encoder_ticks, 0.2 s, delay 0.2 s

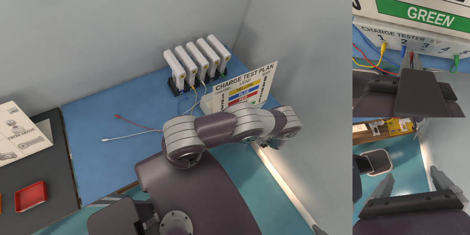R joints 14 -17 4 146 37 38 51, 303 -168 452, 32 29 -90, 95 -11 30, 94. L joints -15 81 19 60 120 -57 -25, 479 242 74, 0 76 -65, 100 -1 -2, 11. Torso joints 856. Base. Head 63 63. Camera -29 56 932, 21 41 -89, 89 -45 0
2212,1859,2099,3704,2465,2475,2633,94,1874,2971,2260,2729,3413,1398,1765,11,856,0,0,2048,2765,2764

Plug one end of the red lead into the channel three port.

2212,1859,2099,3704,2465,2475,2633,94,1890,3061,2197,2630,3437,1367,1689,0,856,0,0,2048,2765,2764
